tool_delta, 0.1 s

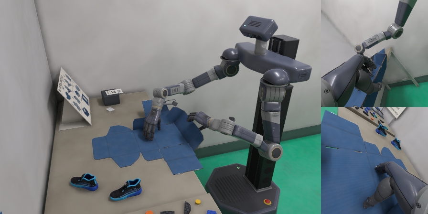R -48 822 1264, -2 100 -3, -40 -4 -92, 96, tips 15 -13 122, 21 106 124, 4 106 125, -13 107 121, -28 104 102. L 178 754 1249, -41 78 48, 47 63 -62, 46, tips 15 -16 124, 21 -78 125, 4 -78 125, -12 -78 122, -27 -80 109. Base. Camera 816, -1 46 89, 100 2 0

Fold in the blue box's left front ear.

R500498509500501500500t502502501i500500500m500500500r500500500l500500500 L498500501500500500501t500500500i500500500m500500500r500500500l500500500
